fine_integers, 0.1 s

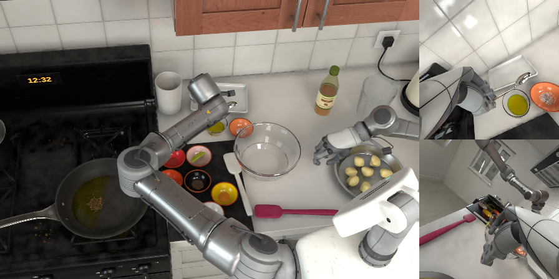R 520 -93 110, -1 33 -94, -13 94 33, 13, tips 16 30 122, 17 72 124, 7 47 80, -11 44 71. L 772 258 135, -3 -4 -100, -100 -6 3, 0, tips 17 -42 134, 26 -56 135, 7 -56 134, -11 -47 60. Camera -351 432 1433, 60 -11 -79, -14 -99 3
51986,-9251,10976,-2041,30750,5215,1350,1627,2969,12192,1749,7224,12415,705,4654,8014,-1109,4374,7088,77191,25751,13475,22529,-21205,94,0,1720,-4232,13400,2566,-5604,13547,704,-5604,13418,-1075,-4696,6028

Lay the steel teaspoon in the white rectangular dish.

51932,-9268,11001,-2041,30748,5219,1343,1623,3012,12173,1756,7260,12350,702,4696,7959,-1107,4373,7097,82285,24306,12690,22522,-21522,483,0,1315,-5306,13008,2426,-4956,13255,607,-5292,13281,-1073,-4625,6062
